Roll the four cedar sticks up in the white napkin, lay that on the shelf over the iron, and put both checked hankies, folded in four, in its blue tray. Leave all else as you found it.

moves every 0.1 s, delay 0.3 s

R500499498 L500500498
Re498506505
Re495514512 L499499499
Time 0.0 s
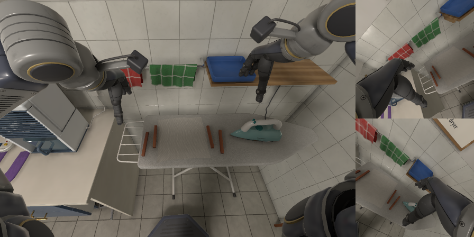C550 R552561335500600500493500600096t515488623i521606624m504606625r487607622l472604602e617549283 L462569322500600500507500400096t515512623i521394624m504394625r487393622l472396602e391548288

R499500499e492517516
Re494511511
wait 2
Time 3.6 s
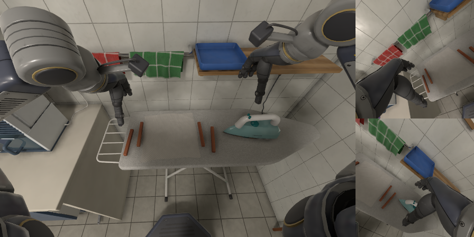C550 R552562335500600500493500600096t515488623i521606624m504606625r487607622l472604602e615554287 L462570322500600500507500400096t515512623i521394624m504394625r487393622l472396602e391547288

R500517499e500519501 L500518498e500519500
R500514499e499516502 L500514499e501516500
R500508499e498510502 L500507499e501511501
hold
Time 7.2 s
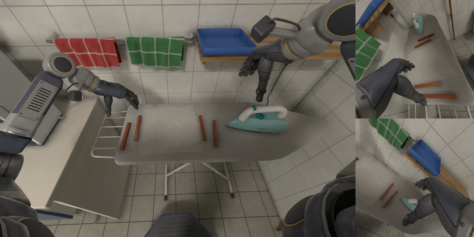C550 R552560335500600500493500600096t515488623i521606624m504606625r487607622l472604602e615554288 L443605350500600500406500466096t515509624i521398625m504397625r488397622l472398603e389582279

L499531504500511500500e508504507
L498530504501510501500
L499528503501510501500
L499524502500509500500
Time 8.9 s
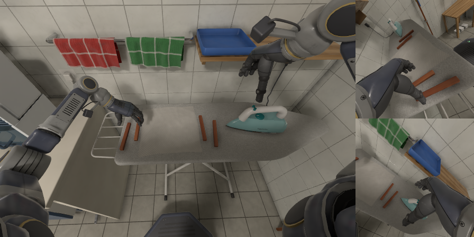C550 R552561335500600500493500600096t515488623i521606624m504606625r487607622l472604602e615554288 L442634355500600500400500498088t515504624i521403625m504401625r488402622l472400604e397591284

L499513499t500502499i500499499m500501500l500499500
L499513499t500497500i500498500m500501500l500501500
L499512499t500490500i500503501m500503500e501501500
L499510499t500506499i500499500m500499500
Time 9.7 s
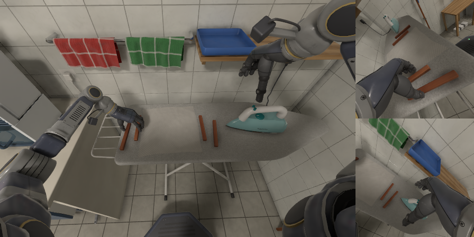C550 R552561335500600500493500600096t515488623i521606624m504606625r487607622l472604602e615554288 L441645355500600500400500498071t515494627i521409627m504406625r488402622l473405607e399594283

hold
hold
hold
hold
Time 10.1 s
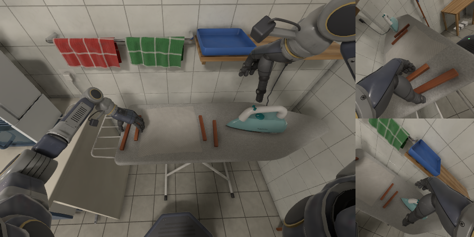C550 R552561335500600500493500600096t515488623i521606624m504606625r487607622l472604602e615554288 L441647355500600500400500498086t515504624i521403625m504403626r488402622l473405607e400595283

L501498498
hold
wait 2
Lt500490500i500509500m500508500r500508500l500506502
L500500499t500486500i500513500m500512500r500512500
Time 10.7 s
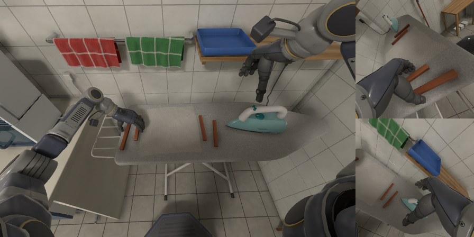C550 R552560335500600500493500600096t515488623i521606624m504606625r487607622l472604602e615554288 L441646355500600500400500498086t515504624i521403625m504402625r488402622l473405607e399595283

Li500511500m500512500r500512500l500506501
Lm500505500r500505500l499502500
Lm500500499r500503500l499499499
Lt500493500i500504500m500501499l499498499
Lt500498500i500502500m500501500l499497498
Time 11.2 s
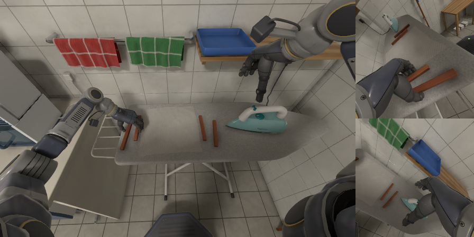C550 R552561335500600500493500600096t515488623i521606624m504606625r487607622l472604602e615554288 L441646355500600500400500498063t515492624i521415625m504413626r488413622l474415610e400595283

L500500499t500501500i500500501m500502500l499497498
Li500499500l499496498
L500500499i500499500m500501500l499496498
Ll499496498
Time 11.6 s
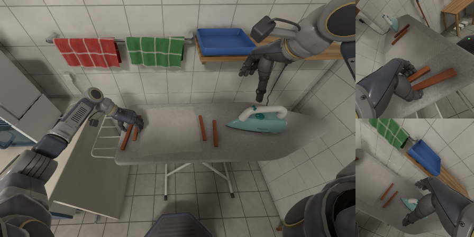C550 R552561335500600500493500600096t515488623i521606624m504606625r487607622l472604602e615554288 L441646355500600500400500498055t515486624i521418625m504415625r488416622l473418611e400595283

L500500499
Ll499497498
Ll499497498
Ll499497498
Ll499496498
Ll499496498
L500500498t500494500i500505500m500505500r500505500l499496498
L500501498
L500502499i500505500m500505500r500505500l499497498
Lt500496500i500505500m500505500r500505500l499497498
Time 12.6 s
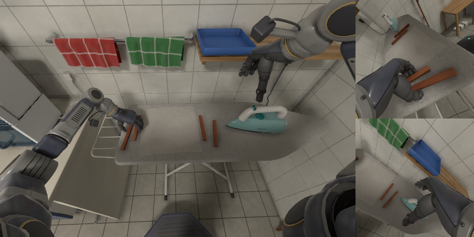C550 R552561335500600500493500600096t515488623i521606624m504606625r487607622l472604602e615554288 L441647355500600500400500498058t515489624i521417626m504417625r488416622l473418611e400595283

L500500499t500496500i500505500m500505500r500505500l499497498
Li500505500m500505500r500505500l499492498
Lt500497500i500506500m500505500r500505500
Lt500497500i500506500m500505500r500505500
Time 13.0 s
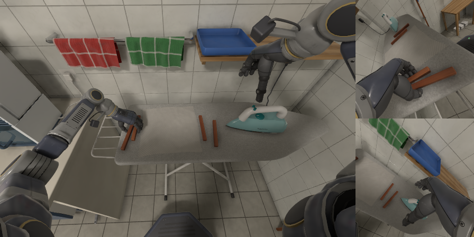C550 R552561335500600500493500600096t515488623i521606624m504606625r487607622l472604602e615554288 L441648355500600500400500498044t515483624i521424626m504424625r488423622l473418611e400595283

Lt500497500i500506500m500504500r500505500
Lt500501500i500506500m500505500r500501500
Li500501500m500505500r500499500
Lt500497500i500502499m500499500r500501500
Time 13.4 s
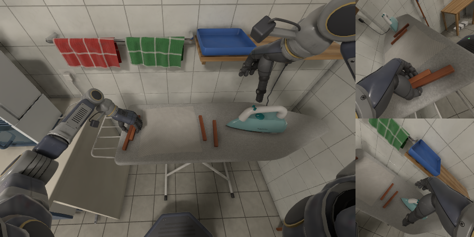C550 R552560335500600500493500600096t515488623i521606624m504606625r487607622l472604602e615554288 L441648355500600500400500498035t515480624i521431626m504430625r488429622l472410609e400595283

Lt500491499i500503499m500499500
Lt501486497i500506498m500500499
Lt501485497i500508498m500503499r500502499
Lm500504499r500503499
Li500510498
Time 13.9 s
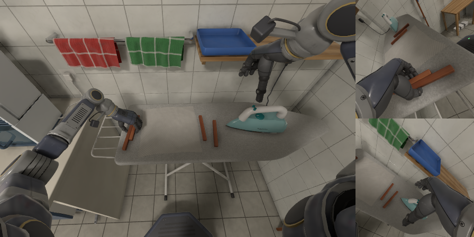C550 R552561335500600500493500600096t515488623i521606624m504606625r487607622l472604602e615554288 L441648355500600500400500498034t515481624i521433625m504431625r488430622l472410609e400595283

Lm500504499
Li499509498
hold
hold
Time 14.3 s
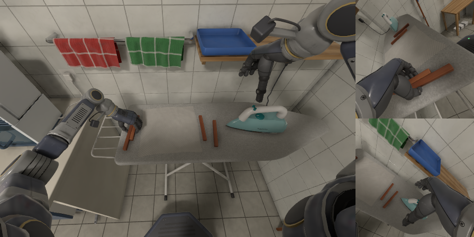C550 R552560335500600500493500600096t515488623i521606624m504606625r487607622l472604602e615554288 L441648355500600500400500498032t516479624i521433626m504432625r488431621l472410609e400595283

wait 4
Lt500486498
hold
hold
Lt500486497
hold
hold
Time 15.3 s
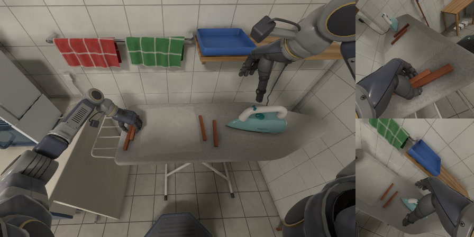C550 R552561335500600500493500600096t515488623i521606624m504606625r487607622l472604602e615554288 L441648355500600500400500498032t515479624i521433626m504432625r487431621l472410609e400595283

hold
Lt499486497
hold
hold
hold
hold
hold
hold
hold
hold
hold
Lm500503499
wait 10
Lr500501500
hold
hold
Lr500502500
hold
hold
Lr500503499
hold
hold
hold
Lr501502500
hold
hold
Lr500503499
hold
hold
Lr500502500
hold
hold
Lr500503499
hold
hold
hold
hold
hold
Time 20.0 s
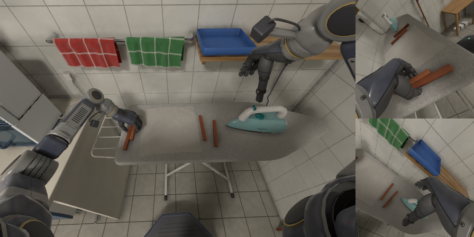C550 R552561335500600500493500600096t515488623i521606624m504606625r487607622l472604602e615554288 L441648355500600500400500498032t515479624i521433626m504432625r487431622l472410609e400595283

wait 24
L500494499
L500488499
L500485499
L500486499
L500488499
L500489499500499500500
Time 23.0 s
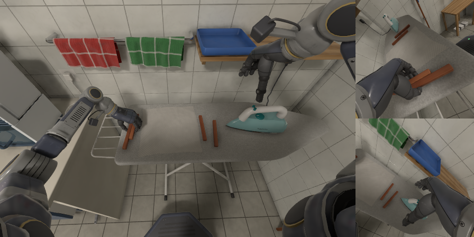C550 R552561335500600500493500600096t515488623i521606624m504606625r487607622l472604602e615554288 L441645355500600500400500498032t515479624i521433626m504432625r487431622l472410609e399595283

L501490499500493500500
L503491499500488500500
L507492498500486500500e494502491
L509492498500485500500
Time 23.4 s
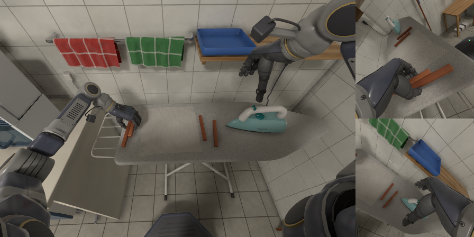C550 R552561335500600500493500600096t515488623i521606624m504606625r487607622l472604602e615554288 L441639355500600500400500496032t515479624i521433626m504432625r487431622l472410609e398593283

L512492498500486500500
L514492499500486500500
L516492499500486500500
L517493498501486500500
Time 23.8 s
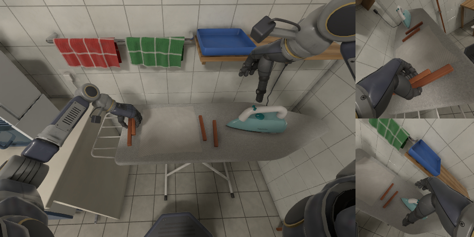C550 R552561335500600500493500600096t515488623i521606624m504606625r487607622l472604602e615554288 L444636355500600500403500474032t515479624i521433626m504432625r487431622l472410609e396594279

L518494498501485500500
L519494498500485500500e501501500
L519495498500486499500e501499502
L518496498500486500500
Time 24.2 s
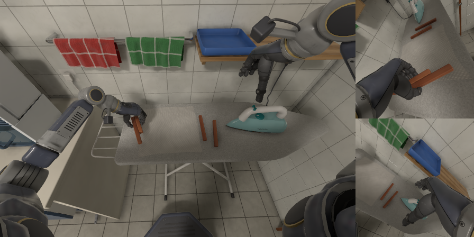C550 R552561335500600500493500600096t515488623i521606624m504606625r487607622l472604602e615554288 L452633355500600500411500454032t515479624i521433626m504432625r487431622l472410609e395597277

L518497498500486500500
L517498498500485500500
L516499498500484500500
L516500498500484500500
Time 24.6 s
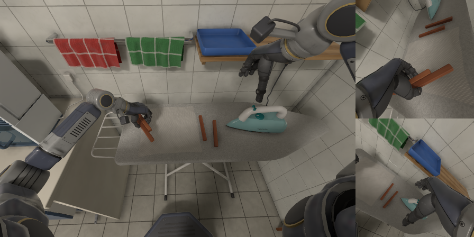C550 R552561335500600500493500600096t515488623i521606624m504606625r487607622l472604602e615554288 L460631354500600500424500435032t515479624i521433626m504432625r487431622l472410609e396597277

L516501498500484500500
L515501498500484500500
L516502498500484500500
L516503498500483500500e513504509
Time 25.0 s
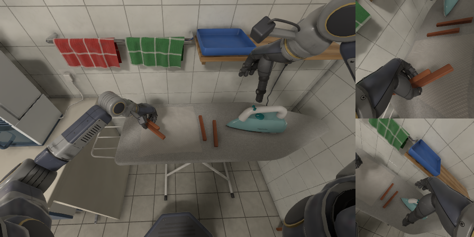C550 R552561335500600500493500600096t515488623i521606624m504606625r487607622l472604602e615554288 L467631354500600500442500419032t515479624i521433626m504432625r487431622l472410609e399599278

L516504498501483500500e514504510
L517505498501484500500e516505510
L517506497500484500500
L516506497500484500500
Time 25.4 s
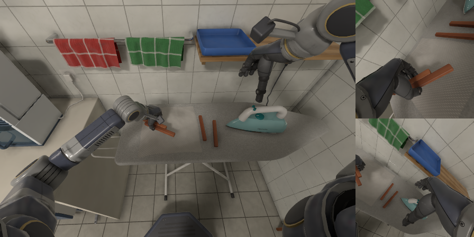C550 R552561335500600500493500600096t515488623i521606624m504606625r487607622l472604602e615555288 L474633354500600500464500407032t515479624i521433626m504432625r487431622l472410609e404602282

L517507498500484500500r500502500
L517508498500483500500
L517509497500483500500
L516509497500485500500t500486497r500503499
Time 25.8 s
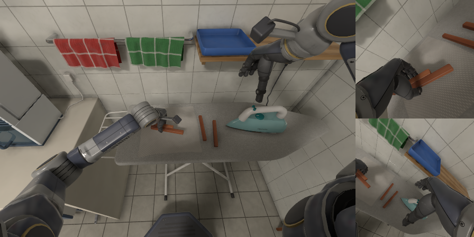C550 R552561335500600500493500600096t515488623i521606624m504606625r487607622l472604602e615555288 L482636353500600500488500401032t515479624i521433626m504432625r487431622l472410609e412604286

L509505498500491500500
L502501499
L499499499m500502500
hold
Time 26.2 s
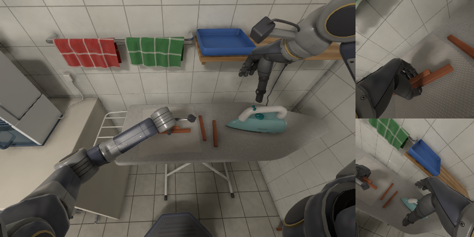C550 R552561335500600500493500600096t515488623i521606624m504606625r487607622l472604602e614555288 L489640352500600500512500401032t515479624i521433626m504432625r487431622l472410609e423606291

hold
Lm500503499
hold
hold
hold
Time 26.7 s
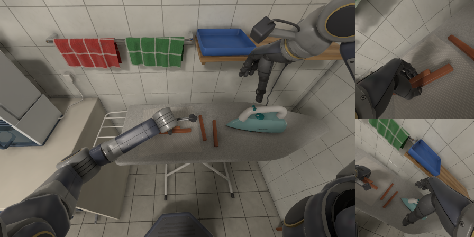C550 R552561335500600500493500600096t515488623i521606624m504606625r487607622l472604602e615555288 L490640353500600500513500401032t515479624i521433626m504431626r487431622l472410609e424606291

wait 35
Li500509498
hold
hold
hold
hold
hold
Lm501503499
hold
hold
hold
hold
Lm500502499
hold
hold
hold
hold
L499502499
L499506499e498500500
L499508499
L499508500
L499509499
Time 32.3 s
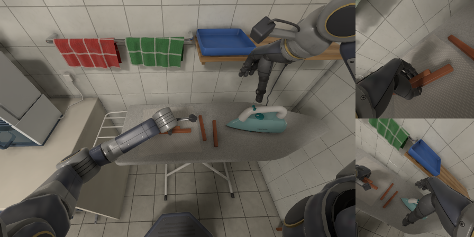C550 R552561335500600500493500600096t515488623i521606624m504606625r487607622l472604602e615555288 L490640353500600500513500401032t515479624i521433626m504431625r487431622l472410609e424606291

L499508499
L499507499
L499506499
L499504499
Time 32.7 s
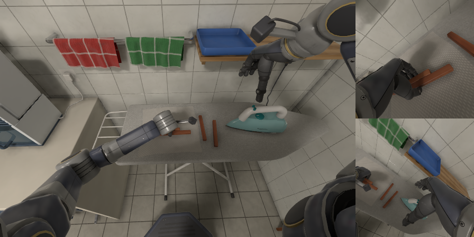C550 R552561335500600500493500600096t515488623i521606624m504606625r487607622l472604602e615554288 L489644353500600500513500401032t515479624i521433626m504431625r487431622l472410609e424607290

hold
hold
hold
hold
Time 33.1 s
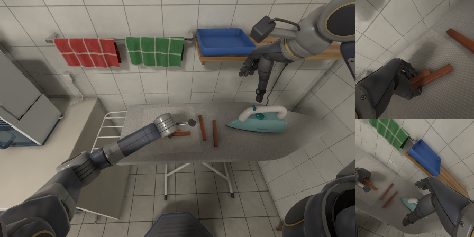C550 R552561335500600500493500600096t515488623i521606624m504606625r487607622l472604602e615554288 L489647353500600500513500401032t515479624i521433626m504431625r487431622l472410609e424608289

hold
Lt500490498i500506498m500502500r500502500
Lt500497500i500502500m500501500r500501500
Lt500501500i500499500m500499500r500499500l500499500
Lt500502500i500498500m500497500r500498500l500498499
Lt500503500i500496500m500496500r500496500l500496499
Lt500504500i500495500m500494500r500494500l500495498
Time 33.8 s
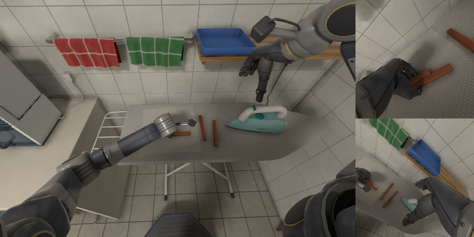C550 R552561335500600500493500600096t515488623i521606624m504606625r487607622l472604602e615554288 L489647353500600500513500401033t515480625i521433626m504431626r487431622l472410609e424608289

Lt500505500i500490500m500493500r500492500l500494498
Lt500502500i500493500l500498499
Ll500501501
Ll500503501
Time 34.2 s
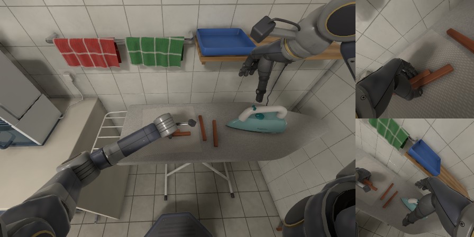C550 R552561335500600500493500600096t515488623i521606624m504606625r487607622l472604602e615554288 L489647353500600500513500401042t515484625i521428626m504426626r487425622l472406607e424608289

Ll500504501
Ll500505501
hold
Ll500504500
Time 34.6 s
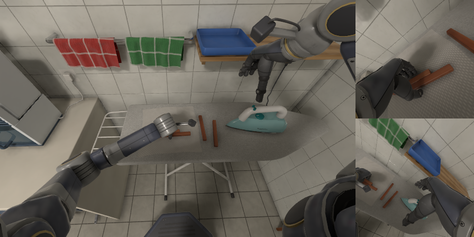C550 R552561335500600500493500600096t515488623i521606624m504606625r487607622l472604602e615554288 L489647353500600500513500401048t515485625i521422626m504422626r487421622l472410608e424608289

Ll500504500
L500498499t500504500i500495500m500495500r500495499l500501500
L500492499t500513500i500487500m500487500r500487499l500492499
L499487499t500521500i500479500m500479500r500482499l500485496
L499486499t500522498i500478498m500477499r500481500l500484493
L500486499l500490495
L500487499r500493500
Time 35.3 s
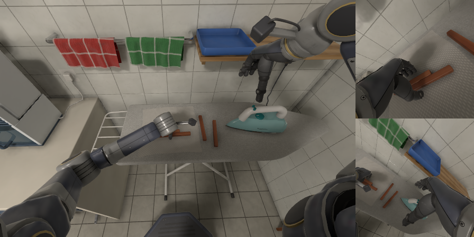C550 R552561335500600500493500600096t515488623i521606624m504606625r487607622l472604602e615554288 L490645353500600500513500401066t515493625i521412626m504413626r487412621l472409608e424608289

L500488499500501500500m500498500r500495500e498493505
L502489499500507500500e494493504
L504490500500513500500l500499499e492494502
L507491500500516499500e493494502
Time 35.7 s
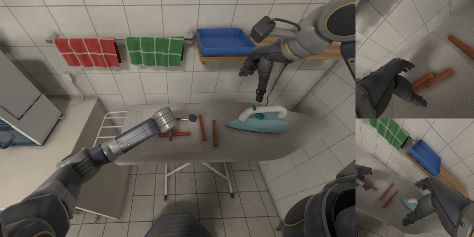C550 R552561335500600500493500600096t515488623i521606624m504606625r487607622l472604602e615554288 L490639353500600500513500401096t515511623i521394624m504394625r487396622l472397603e424606291

L510491500500516499500
L514491499500516500500
L517491500500516500500
L519491500500515500500
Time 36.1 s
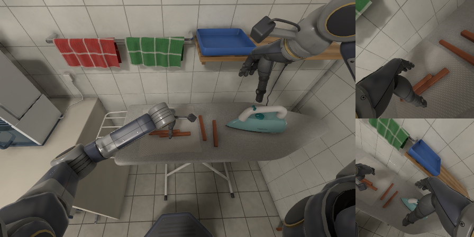C550 R552561335500600500493500600096t515488623i521606624m504606625r487607622l472604602e615554288 L492635353500600500493500400096t515512623i521394624m504393625r487393622l473399604e421603293

L520492500501515500500
L521493500501516499500
L521493500500516499500
L521494500500515500500e508489510
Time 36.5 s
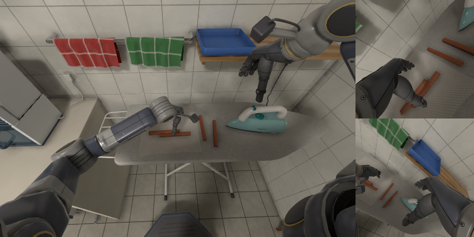C550 R552561335500600500493500600096t515488623i521606624m504606625r487607622l472604602e615554288 L501631353499600500469500405096t515512623i521394624m504393625r487393622l473399604e422600296

L520495500500515500500e508489510
L519497500500516499500e508492508
L517498500500515499500
L516499500500515500500
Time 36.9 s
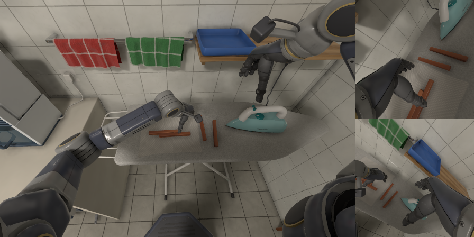C550 R552561335500600500493500600096t515488623i521606624m504606625r487607622l472604602e615554288 L510629354499600500447500415096t515512623i521394624m504393625r487393622l473399604e426596300

L515500500500516500500
L515501500500516499500
L515502500501515499500
L515503500501515500500
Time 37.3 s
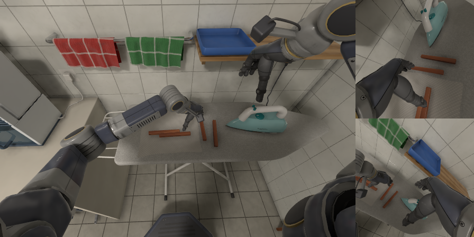C550 R552560335500600500493500600096t515488623i521606624m504606625r487607622l472604602e615554288 L518628355499600500428499431096t515512623i521394624m504393625r487393622l473399604e430593303

L515504500500516500500
L515504500500516499500
L514505500500515499500
L514507500500515500500
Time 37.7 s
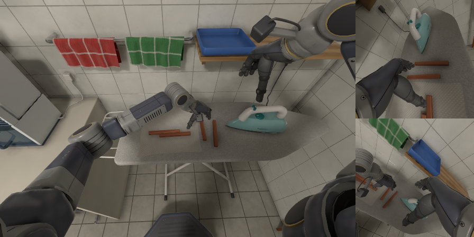C550 R552560335500600500493500600096t515488623i521606624m504606625r487607622l472604602e614554288 L526630355500600500413500450096t515512623i521394624m504393625r487393622l473399604e435591305

L514507500500516500500
L514508501501516500500e523493503
L515509501501515500500e526492503
L514511501500515500500e530492501
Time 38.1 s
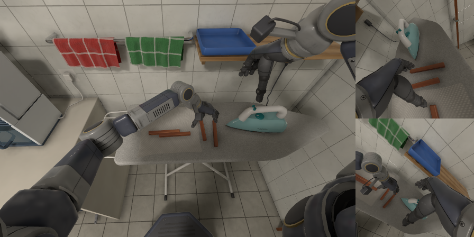C550 R552560335500600500493500600096t515488623i521606624m504606625r487607622l472604602e614554288 L533633356500600499404500473096t515512623i521394624m504393625r487393622l473398604e443590306

L512509500500514500500
L507505499501509500500
hold
hold
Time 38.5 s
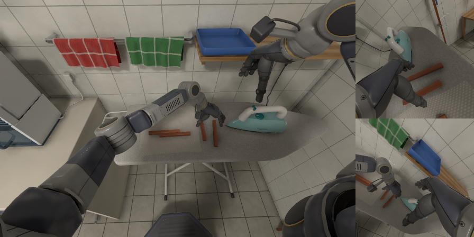C550 R552561335500600500493500600096t515488623i521606624m504606625r487607622l472604602e614554288 L539638357500600499400500496096t515512623i521394624m504393625r487393622l473398604e454587308

hold
hold
hold
L499499498
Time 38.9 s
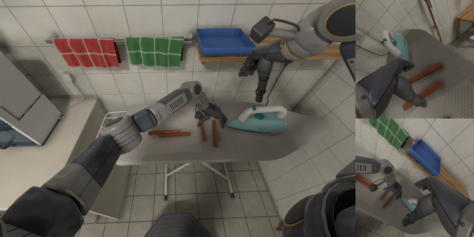C550 R552561335500600500493500600096t515488623i521606624m504606625r487607622l472604602e614554288 L541639357500600500400500501096t515512623i521394624m504393625r487393622l473398604e459586307

hold
hold
hold
hold
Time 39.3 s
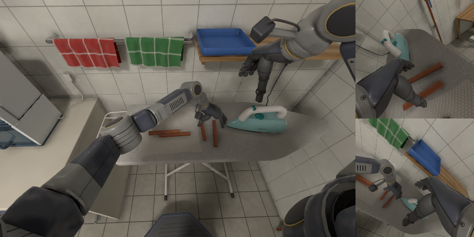C550 R552561335500600500493500600096t515488623i521606624m504606625r487607622l472604602e614554288 L541639357500600500400500501096t515512623i521394624m504393625r487393622l473398603e458586307

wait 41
L498503498
L498507498
L499509499
L499509499
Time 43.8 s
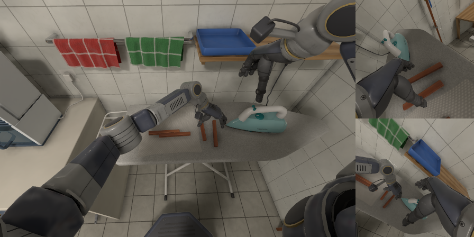C550 R552561335500600500493500600096t515488623i521606624m504606625r487607622l472604602e614554288 L541639357500600500400500501096t515512623i521394624m504393625r487393622l472397603e458586307

L499510498
L498510498
L498509499
L499507499
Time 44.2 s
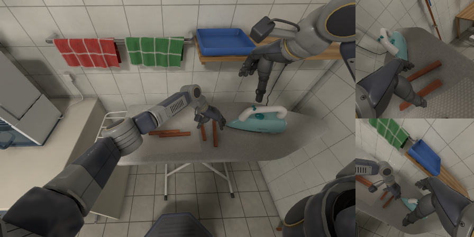C550 R552561335500600500493500600096t515488623i521606624m504606625r487607622l472604602e614554288 L540643357500600500400500501096t515512623i521394624m504393625r487393622l472397603e459587307

hold
L499500498
hold
hold
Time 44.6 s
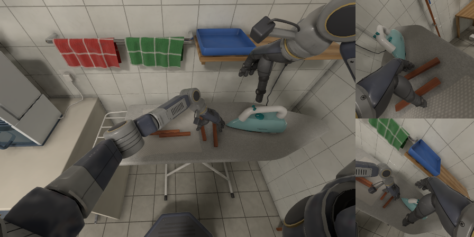C550 R552561335500600500493500600096t515488623i521606624m504606625r487607622l472604602e614554288 L540647357499600500400499501096t515512623i521394624m504393625r487393622l472397603e460589306

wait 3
Lt500494501i500505501m500503500r500503500l500502501
Lt500489501i500508501m500505500r500505500l500504502
Lt500490501i500507501m500506500r500505500l500504502
Lt500493500i500505500m500506500r500505500l499505502
Lt500493500i500505500m500506500r500505500l499505502
